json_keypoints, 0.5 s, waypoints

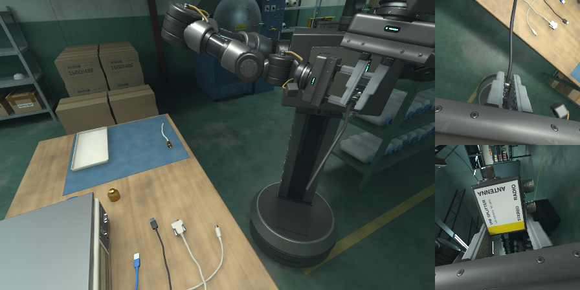R 441 4 341, 35 93 -7, 7 -11 -99, 55. L 568 -45 366, 18 -20 -96, -37 -92 12, 13. Camera 961 -152 513, -77 -29 -57, -33 94 -3
{"right": {"points": [398.4, -107.6, 349.9, 438.2, 8.2, 378.0, 443.6, 0.3, 303.9]}, "left": {"points": [546.1, -20.8, 481.9, 561.5, -60.0, 368.3, 573.9, -29.6, 364.3]}}

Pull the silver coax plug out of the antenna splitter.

{"right": {"points": [414.2, -217.8, 331.8, 469.6, -107.1, 320.8, 442.5, -118.2, 263.1]}, "left": {"points": [548.6, -25.6, 476.0, 564.1, -63.0, 362.6, 571.7, -44.5, 359.4]}}
